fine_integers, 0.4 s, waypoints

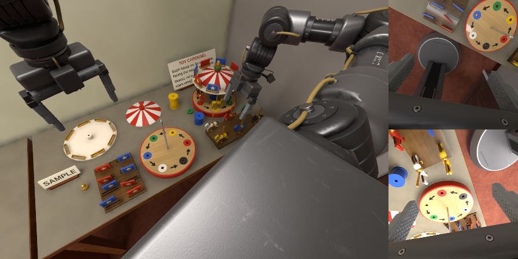R 329 -501 273, 5 29 -96, -92 38 7, 110. L 451 -75 483, 0 0 -100, 0 -100 0, 110. Base. Camera 102 -53 757, 43 -43 -80, -71 -71 0
32936,-50129,27344,-16085,24423,3191,11000,45100,-7458,48346,-31412,0,2,11000,0,0,0

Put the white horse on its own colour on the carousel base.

35558,-45865,25054,-22031,18783,2786,11000,45127,-7427,48341,-31415,8,5,11000,-15,0,-3
